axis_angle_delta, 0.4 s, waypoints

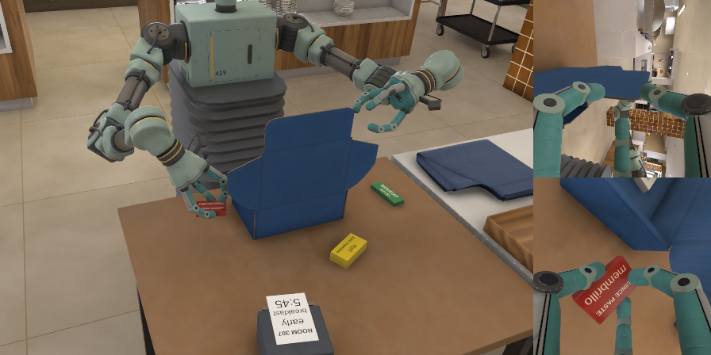R 601 -213 100, 20 55 -81, 95 11 30, 36, tips 0 -30 147, 14 8 142, -26 18 146. L 651 131 304, 17 -95 -26, 49 -15 86, 45, tips 0 31 147, 26 -15 146, -27 -15 147. Base. Camera 1517 -486 815, -76 33 -56, 37 93 4

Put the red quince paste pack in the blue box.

right position: -3.6 10.0 4.5; rotation: -0.03 -0.30 0.95 6.1; gripper: 2.1; thumb: 0.0 1.1 -0.3; index: 0.0 0.0 0.0; middle: 1.1 -1.5 -0.5
left position: 0.0 0.0 0.0; gripper: 4.5; thumb: 0.0 0.0 0.0; index: 0.0 0.0 0.0; middle: 0.0 0.0 -0.1
base: 0.0 0.0 0.0
